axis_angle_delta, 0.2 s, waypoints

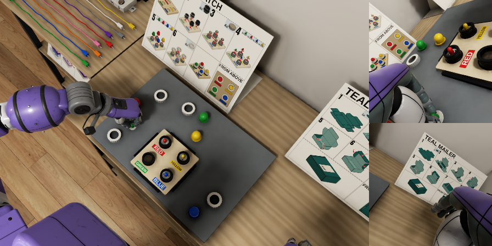R 500 -180 269, 0 0 -100, 100 0 0, 96, tips 15 -12 123, 21 106 124, 4 106 125, -13 107 122. L 489 361 45, 0 0 -100, -91 40 0, 0, tips 15 -36 124, 16 -57 126, 6 -44 74, -10 -40 66. Base. Camera 350 -79 987, 26 33 -91, 77 -63 0

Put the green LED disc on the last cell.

right position: 0.0 0.0 0.0
left position: -0.2 -0.4 0.9; thumb: 0.1 -0.8 -0.3; index: 0.1 0.8 -0.3; middle: 0.0 0.0 -0.3; ring: 0.0 0.0 -0.3
base: 0.0 0.0 0.0
